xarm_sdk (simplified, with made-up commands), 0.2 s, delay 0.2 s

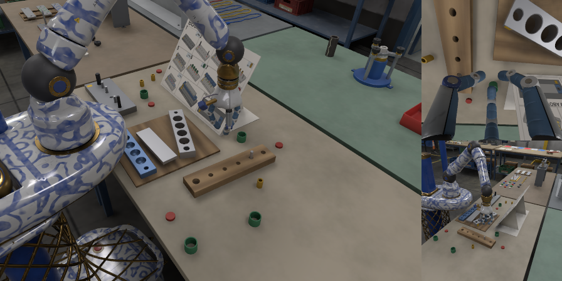R 447 -216 104, 1 0 -100, 62 78 0, 27, tips 0 -22 146, 19 11 146, -19 10 146. Base. Camera -172 -701 707, 58 50 -64, 68 -73 3
arm.set_servo_cartesian([447.3, -216.1, 104.2, 179.9, 0.4, 141.7])
arm.set_gripper_position(161)
arm.move_thumb(0.0, -21.6, 146.2)
arm.move_index(18.6, 10.8, 146.5)
arm.move_middle(-18.5, 10.4, 146.3)
base.move(0.0, 0.0, 0.0)

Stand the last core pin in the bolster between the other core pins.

arm.set_servo_cartesian([461.2, -303.5, 103.8, 179.9, 0.5, 138.9])
arm.move_thumb(0.0, -20.9, 146.2)
arm.move_index(18.6, 10.9, 146.4)
arm.move_middle(-18.7, 10.6, 146.3)
base.move(-0.1, -0.1, 0.0)
